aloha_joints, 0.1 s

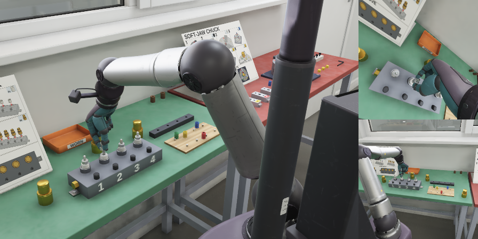R joints -65 30 -51 89 25 52 -2, 511 244 93, -28 -5 -96, 94 19 -29, 4, tips 15 34 124, 15 62 125, 7 45 64, -10 42 58, -22 41 52. Torso joints 469. Base. Camera -397 541 644, 77 -47 -44, -51 -86 2
[-1.127, 0.522, -0.890, 1.548, 0.434, 0.915, -0.031, 0.04, 0.015, 0.034, 0.124, 0.015, 0.062, 0.125, 0.007, 0.045, 0.064, -0.010, 0.042, 0.058, -0.022, 0.041, 0.052, 0.469, 0.000, 0.000, 0.000]

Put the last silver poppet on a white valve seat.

[-1.122, 0.526, -0.885, 1.548, 0.438, 0.910, -0.034, 0.00, 0.016, 0.042, 0.122, 0.016, 0.054, 0.123, 0.007, 0.045, 0.064, -0.011, 0.042, 0.058, -0.022, 0.041, 0.052, 0.469, 0.000, 0.000, 0.000]
